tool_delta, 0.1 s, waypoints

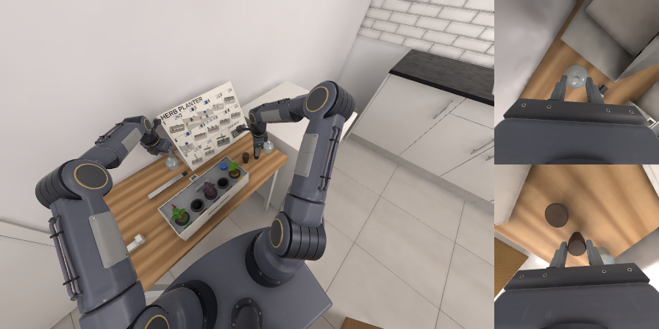R 51 649 564, 0 100 0, -4 0 100, 36. L -390 622 514, 5 98 20, 98 0 -22, 36. Base. Camera 710, 0 81 59, 100 0 0

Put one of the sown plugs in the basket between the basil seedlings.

R500500499500501501493 L500500500499501500500 B500500500
